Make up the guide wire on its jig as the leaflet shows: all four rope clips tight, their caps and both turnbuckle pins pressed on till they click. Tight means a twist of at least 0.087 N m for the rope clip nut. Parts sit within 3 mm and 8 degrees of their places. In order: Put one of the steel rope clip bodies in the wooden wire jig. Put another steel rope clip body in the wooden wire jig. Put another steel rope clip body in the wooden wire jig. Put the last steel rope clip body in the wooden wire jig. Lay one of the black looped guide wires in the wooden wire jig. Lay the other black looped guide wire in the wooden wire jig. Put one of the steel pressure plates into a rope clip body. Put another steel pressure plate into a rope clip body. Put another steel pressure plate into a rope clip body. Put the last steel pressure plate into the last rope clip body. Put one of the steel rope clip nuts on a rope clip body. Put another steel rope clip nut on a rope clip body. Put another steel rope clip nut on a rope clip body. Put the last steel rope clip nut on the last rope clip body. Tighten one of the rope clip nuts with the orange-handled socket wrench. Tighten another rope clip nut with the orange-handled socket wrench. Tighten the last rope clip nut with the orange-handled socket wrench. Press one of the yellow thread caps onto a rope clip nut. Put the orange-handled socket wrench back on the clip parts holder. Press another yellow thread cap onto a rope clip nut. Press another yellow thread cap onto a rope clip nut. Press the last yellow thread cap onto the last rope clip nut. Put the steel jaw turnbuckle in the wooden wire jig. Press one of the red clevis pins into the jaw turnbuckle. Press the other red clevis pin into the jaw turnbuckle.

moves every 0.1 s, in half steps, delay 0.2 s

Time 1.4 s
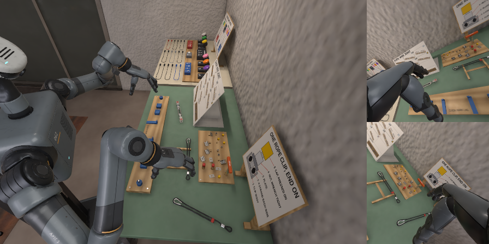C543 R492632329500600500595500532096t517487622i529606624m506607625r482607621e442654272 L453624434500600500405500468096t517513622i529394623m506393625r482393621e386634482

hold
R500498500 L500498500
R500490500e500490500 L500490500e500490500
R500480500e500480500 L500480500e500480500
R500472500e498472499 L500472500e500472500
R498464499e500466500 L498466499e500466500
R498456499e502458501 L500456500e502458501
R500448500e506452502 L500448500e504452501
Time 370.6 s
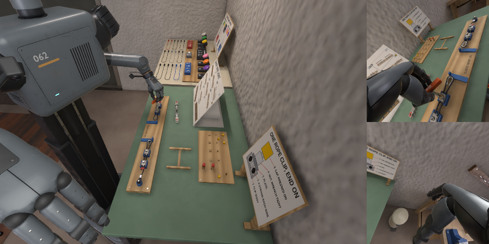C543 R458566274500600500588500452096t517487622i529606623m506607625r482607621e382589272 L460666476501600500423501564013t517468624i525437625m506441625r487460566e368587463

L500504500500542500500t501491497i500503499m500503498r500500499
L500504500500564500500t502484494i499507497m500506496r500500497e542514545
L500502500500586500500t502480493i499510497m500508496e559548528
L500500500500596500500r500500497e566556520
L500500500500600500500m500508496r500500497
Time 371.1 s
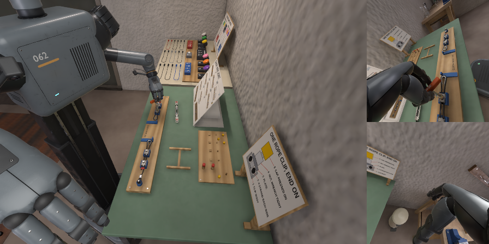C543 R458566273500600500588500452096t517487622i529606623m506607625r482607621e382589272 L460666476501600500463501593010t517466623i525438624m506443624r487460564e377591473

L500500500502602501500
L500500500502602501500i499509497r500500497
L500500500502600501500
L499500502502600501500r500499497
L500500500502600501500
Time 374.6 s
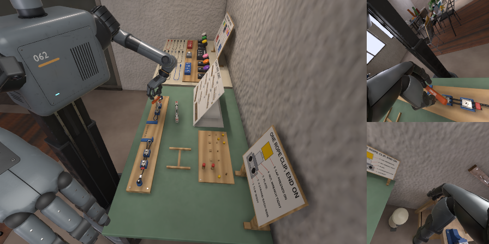C543 R458566274500600500588500452096t517487622i529606623m506607625r482607621e382589272 L459660476501600499570500571029t517476623i526430625m506431625r487460566e397578497

L499502497499398502500e421572391
L498502499499400502500
L498502499500400500500
L500500500500400500500
L500500500500400500500e443496406
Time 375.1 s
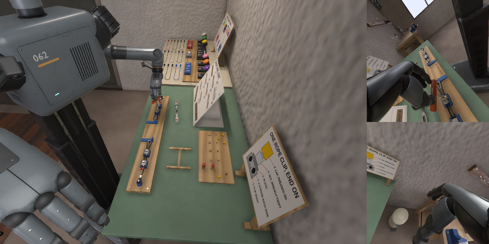C543 R458566274500600500588500452096t517487622i529606623m506607625r482607621e382589272 L460660476500600499492501600029t517476623i526430625m506431625r487460567e380591476

L500504500502406501500e446472430
L500524500503436499500e466472465
L501542498501472498500e489488495
L503534499501492498500e499498504
L502514501
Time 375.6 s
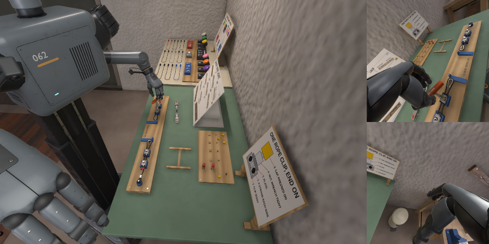C543 R458567273500600500588500452096t517487622i529606623m506607625r482607621e382589272 L460663476500600499419501559029t517476623i526430625m506430625r487460567e366588457

hold
hold
hold
hold
Lt500495500i500505500m500505500
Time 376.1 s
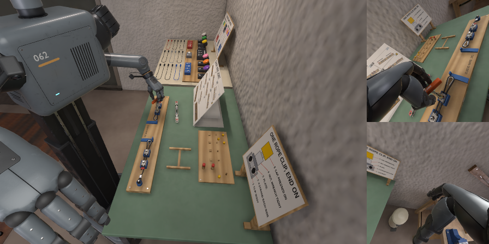C543 R458566274500600500588500452096t517487622i529606623m506607625r482607621e382589272 L460666476501600500418501558029t517476623i526430625m506430625r487460567e366588458

L502500501500502500500
L502500501500506500500i500505500m500505500
L500500500500512500500t500496500i500505500m500505500
L498500499500518500500t500496500i500505500m500505500
L500500500500524500500i500505500m500505500
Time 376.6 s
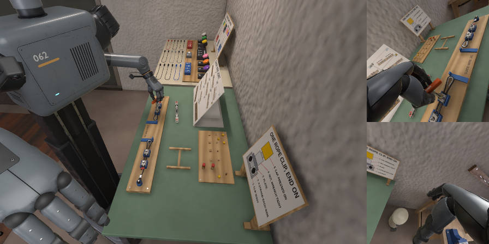C543 R458566274500600500588500452096t517487622i529606623m506607625r482607621e382589272 L460666476501600500420501560019t517471623i525435625m506436625r487460567e367588460

L501500503500532500500t500496500i500505500m500506500
L500500500500536500500t500501500i500500499m500505500
L500504500500538500500m500506500
L500506500499544502500t500495499i500504499m500502499
L500504500499570502500t501486496i499509498m500503497r500500498e547510556
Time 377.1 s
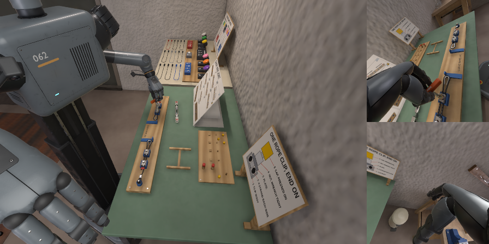C543 R458566274500600500588500452096t517487622i529606623m506607625r482607621e382589272 L460666476501600500437501577012t517469624i525439625m506443625r487460567e370587467

L500502500500596500500t502478493i499512497m500505496r500500497
L502502501500608500500t502478493i499512496m500507496
L501500503500612500500m500508496r500500497
L501500503500612500500t503480493r500500497
L500500500502612501500
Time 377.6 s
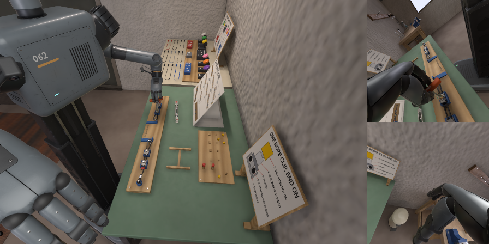C543 R458566274500600500588500452096t517487622i529606623m506607625r482607621e382589272 L460667476501600500514500599009t516467623i525440625m506444624r487460564e388586487

L500500500502612501500r500500497
L502500501500612500500
L502500501500612500500
L500500500503612499500r500499498
L500500500503612499500e560462526
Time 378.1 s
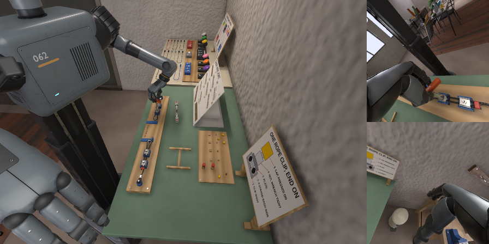C543 R458566274500600500588500452096t517487622i529606623m506607625r482607621e382589272 L460667476501600499592500538009t516467623i525440625m506444624r487460560e409580500

L501500498500612500500
L503500499500610500500t504481493r500499498
L502498501500604500500e552448516
L500498500500564500500
L499500497500522500500
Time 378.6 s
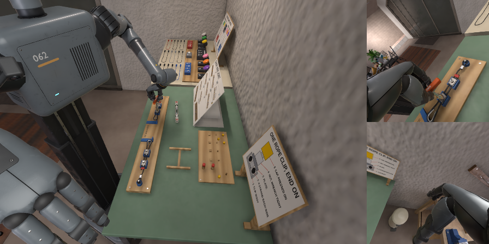C543 R458566273500600500588500452096t517487622i529606623m506607625r482607621e382589272 L460667477500600500580500439009t516467623i525440625m506444624r487458557e425567506

hold
hold
L500500500498486499500t502485495i499509497m500506497r500499500e503492502
L500500500498474499500t501495499i500503499m500502499r500499500e511488502
L500498500500476500500t500501500i500499500m500499500r500501500
